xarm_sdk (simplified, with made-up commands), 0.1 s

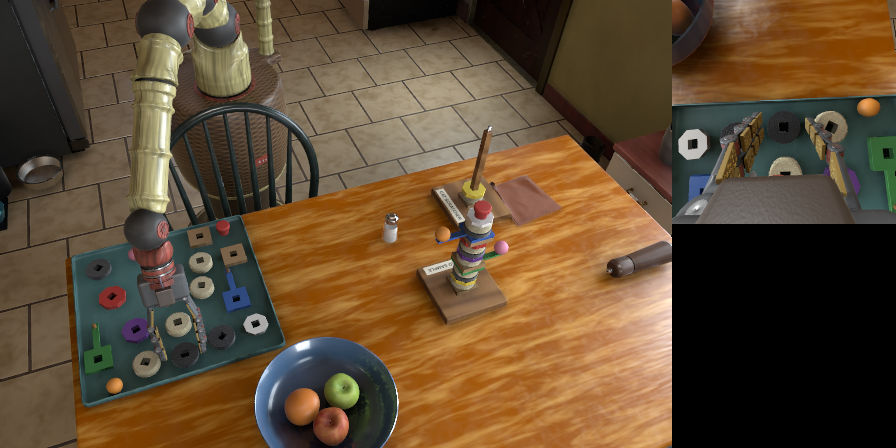R 674 -516 47, 38 -12 -92, -32 -95 0, 69. Base. Camera 1381 -678 1130, -53 43 -73, 63 78 1
arm.set_servo_cartesian([673.5, -515.8, 47.0, -179.7, -23.3, -18.9])
arm.set_gripper_position(444)
base.move(0.0, 0.0, 0.0)

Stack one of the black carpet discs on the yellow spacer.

arm.set_servo_cartesian([673.6, -515.9, 32.5, -179.9, -23.8, -18.8])
arm.set_gripper_position(187)
